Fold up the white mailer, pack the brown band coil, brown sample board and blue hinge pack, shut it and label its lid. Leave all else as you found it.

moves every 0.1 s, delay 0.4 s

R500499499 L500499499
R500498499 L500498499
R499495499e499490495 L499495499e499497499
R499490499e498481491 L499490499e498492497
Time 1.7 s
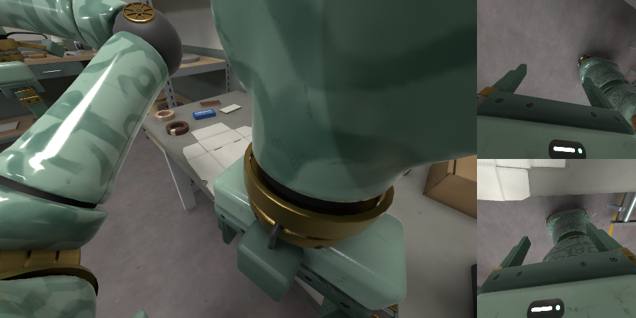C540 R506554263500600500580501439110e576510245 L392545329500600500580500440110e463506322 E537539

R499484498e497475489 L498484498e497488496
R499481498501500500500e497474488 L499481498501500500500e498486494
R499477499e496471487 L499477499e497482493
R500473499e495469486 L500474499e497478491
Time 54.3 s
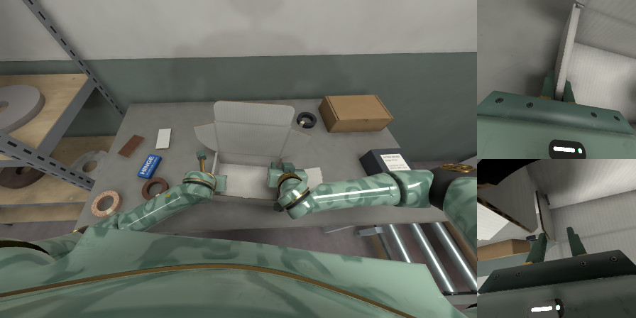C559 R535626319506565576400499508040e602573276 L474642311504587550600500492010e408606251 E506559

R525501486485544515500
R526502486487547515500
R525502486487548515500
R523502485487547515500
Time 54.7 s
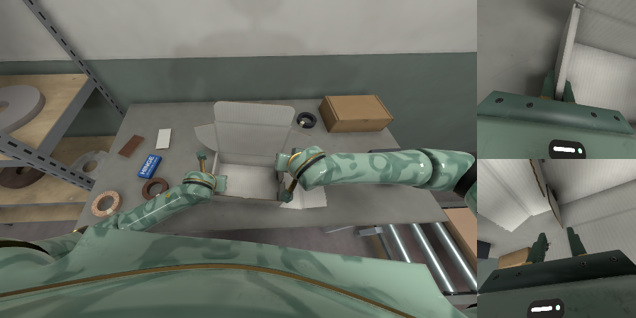C559 R539617314509586551404494526040e605564278 L474642311504587550600500492010e408606251 E506559

R522501486487546515500
R522501486487546515460
R520501488488547514500
R518502489490547512500
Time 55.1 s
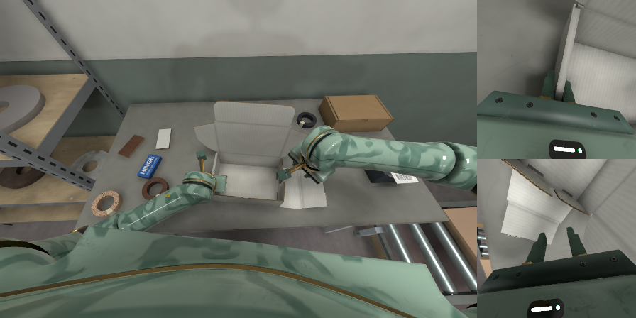C559 R551618308513597522451487586040e612560274 L474642311504587550600500492010e408606251 E506559

R516503493492548509500
R515503495494549507500
R514503497495549506500
R513504496495549506500
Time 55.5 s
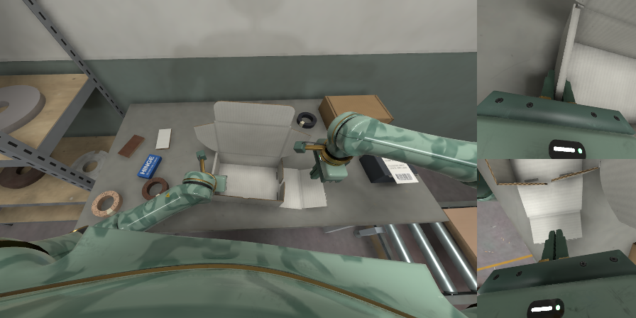C559 R558618303501600502510498600000e619557267 L473642311504587550600500492010e408606251 E506559

R513504497494550507500
R514504497495550507500
R517507497495547506500
R519512496495542506500
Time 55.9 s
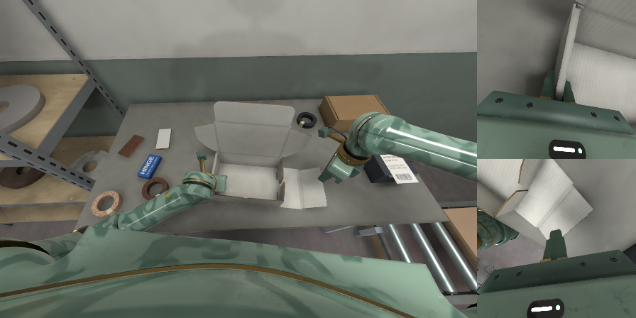C559 R565620301489599497571510569000e625554258 L474642311504587550600500492010e408606251 E506559

R521523495497527507500
R521533494499510507500
R515540496501501508500
R506538498501499508500
